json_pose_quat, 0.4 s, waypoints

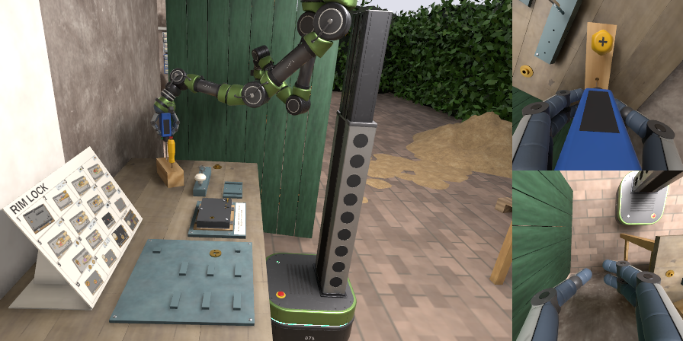R 325 -470 303, -1 0 -100, -8 100 0, 16, tips 0 -17 146, 12 16 147, -12 16 146. L 722 58 201, 1 -1 -100, 88 48 0, 35, tips 0 26 144, 12 -27 146, -12 -26 146. Base. Camera 339 1507 616, -2 -93 -37, -100 -1 6
{"right": {"position": [0.325, -0.470, 0.303], "rotation": [0.003, 0.040, -0.999, -0.001], "gripper": 0.016, "thumb": [0.000, -0.017, 0.146], "index": [0.012, 0.016, 0.147], "middle": [-0.012, 0.016, 0.146]}, "left": {"position": [0.722, 0.058, 0.201], "rotation": [0.009, 0.509, 0.861, -0.003], "gripper": 0.035, "thumb": [0.000, 0.026, 0.144], "index": [0.012, -0.027, 0.146], "middle": [-0.012, -0.026, 0.146]}, "base": [0.000, 0.000, 0.000]}

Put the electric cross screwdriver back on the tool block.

{"right": {"middle": [-0.012, 0.015, 0.146]}, "left": {"position": [0.721, 0.057, 0.185], "rotation": [0.012, 0.513, 0.859, -0.004], "gripper": 0.021, "thumb": [0.000, -0.006, 0.130], "index": [0.012, 0.000, 0.136], "middle": [-0.012, 0.000, 0.136]}}
